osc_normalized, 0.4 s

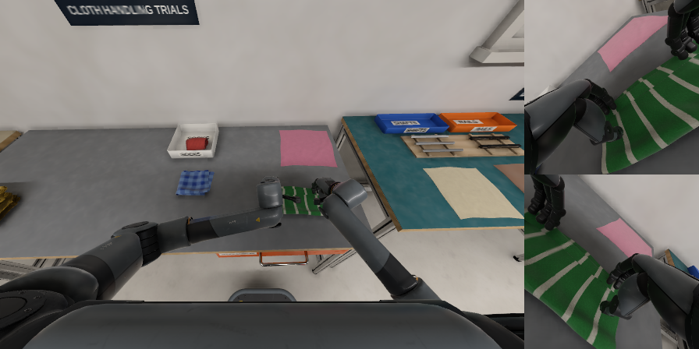R 500 -233 830, 2 0 -100, 100 8 2, 35, tips 17 21 124, 26 72 125, 6 73 125, -15 73 121. L 508 -45 831, 3 0 -100, -100 5 -3, 35, tips 17 -21 124, 26 -73 125, 6 -72 124, -15 -73 121. Base. Head 0 52. Camera 125 0 1460, 62 0 -79, 0 -100 0

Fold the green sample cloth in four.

[-0.001, 0.000, -0.039, 0.000, 0.000, 0.000, 0.26, 0.000, 0.000, 0.000, 0.000, 0.000, 0.000, 0.000, 0.000, 0.000, 0.000, 0.000, 0.000, 0.004, 0.000, -0.036, 0.000, 0.000, 0.000, 0.27, 0.000, 0.000, 0.000, 0.000, 0.000, 0.000, 0.000, 0.000, 0.000, 0.000, 0.000, 0.000, 0.000, 0.000, 0.000, 0.000, 0.000]
